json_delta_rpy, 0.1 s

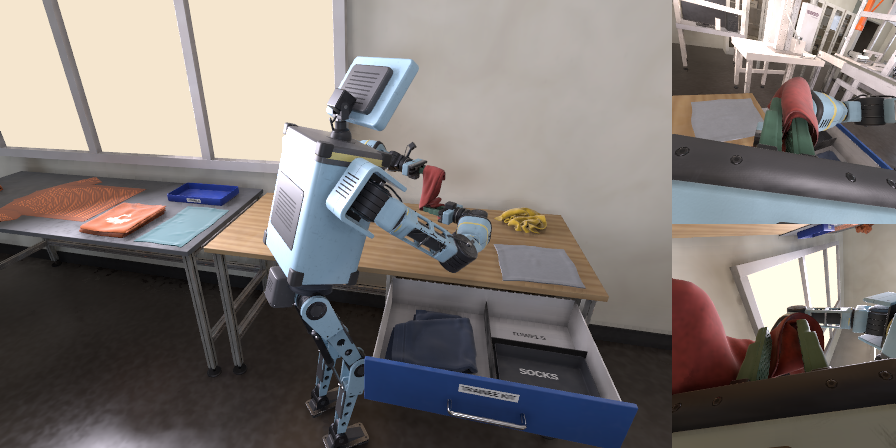R 467 26 384, -37 93 -2, -93 -37 0, 30. L 490 37 524, 36 -93 -5, -93 -36 1, 6. Base. Camera -472 -1144 1031, 36 82 -44, 91 -42 -3

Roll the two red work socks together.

{"right": {"position": {"x": 1.2, "y": -3.9, "z": 0.5}}, "left": {"grip": 0.05}}
